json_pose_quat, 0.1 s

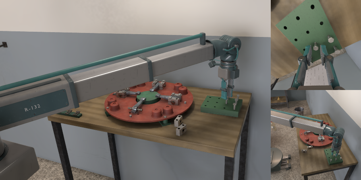R 817 -601 893, 0 0 -100, 87 -50 0, 22. Camera -374 -805 1468, 80 44 -41, 44 -89 -9
{"arm": {"position": [0.817, -0.601, 0.893], "rotation": [0.002, -0.866, -0.500, -0.001], "gripper": 0.022}}

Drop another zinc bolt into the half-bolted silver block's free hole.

{"arm": {"position": [0.817, -0.601, 0.884]}}
